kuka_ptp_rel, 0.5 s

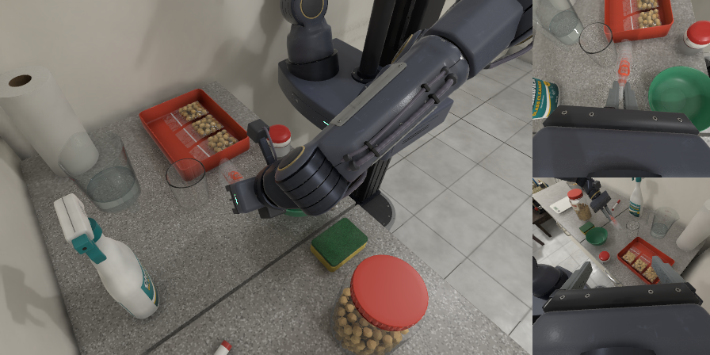R joints 16 -38 9 125 35 63 110, 293 -156 334, 55 60 -58, 74 -67 2, 110. L joints 21 37 13 82 16 62 61, 542 196 107, 8 -66 -75, -98 10 -19, 7. Torso joints 514. Camera 711 517 579, -37 -53 -77, -80 59 -2

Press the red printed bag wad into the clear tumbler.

R: PTP_REL {A1 0.01, A2 0.07, A3 0.05, A4 -0.04, A5 0.01, A6 -0.04, A7 0.02}
L: PTP_REL {A1 -2.92, A2 -10.55, A3 5.82, A4 6.26, A5 -3.33, A6 -12.64, A7 -16.62}
L: GRIP(8.3)
